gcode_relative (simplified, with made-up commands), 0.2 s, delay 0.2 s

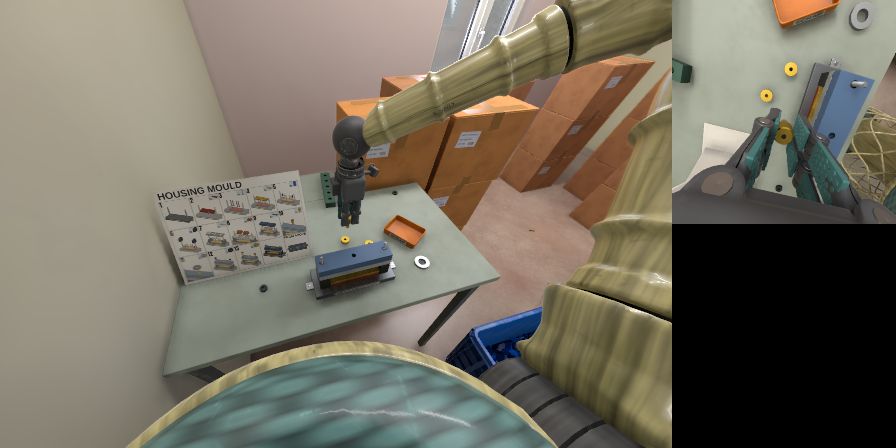R 571 -158 178, 0 0 -100, -100 -3 0, 20. Base. Head -13 46. Camera 129 -19 624, 68 -16 -72, -23 -97 0

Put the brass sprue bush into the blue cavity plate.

G91 G1 X-28.7 Y1.3 Z-1.9 A0.1 B0.0 C0.4 S10.7
